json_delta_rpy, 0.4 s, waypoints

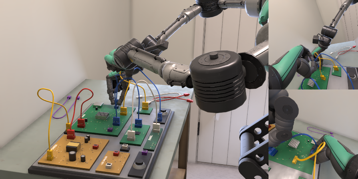R 564 -18 51, 1 37 -93, 100 -4 0, 3, tips 15 31 124, 16 52 126, 6 45 63, -10 43 56, -22 42 51. L 507 41 163, 7 -51 -86, -55 70 -46, 0, tips 17 -40 107, 19 -52 107, 7 -44 67, -10 -41 60, -21 -40 54. Base. Camera 185 1162 514, 24 -91 -32, -97 -26 0

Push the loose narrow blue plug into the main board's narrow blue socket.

{"right": {"position": {"x": -1.0, "y": -2.0, "z": -9.6}, "rotation": {"roll": -0.1, "pitch": 0.2, "yaw": 0.0}, "grip": 0.00, "thumb": {"thumb_x": 3.0, "thumb_y": 30.5, "thumb_z": -12.0}, "index": {"index_x": 6.0, "index_y": -29.0, "index_z": -15.0}, "middle": {"middle_x": 0.0, "middle_y": 0.0, "middle_z": 1.0}, "ring": {"ring_x": -0.1, "ring_y": 0.3, "ring_z": -0.1}, "little": {"little_x": 0.8, "little_y": -0.8, "little_z": 0.4}}, "left": {"position": {"x": 0.4, "y": -0.2, "z": 0.0}, "thumb": {"thumb_x": 0.5, "thumb_y": -4.2, "thumb_z": -2.8}, "index": {"index_x": 1.0, "index_y": 2.9, "index_z": -1.5}, "middle": {"middle_x": 0.0, "middle_y": -0.1, "middle_z": 0.2}, "ring": {"ring_x": -0.1, "ring_y": 0.1, "ring_z": -0.1}, "little": {"little_x": 0.5, "little_y": 0.0, "little_z": 0.2}}, "base": {"forward": 0.2, "left": 0.0, "turn_left": 0.0}}
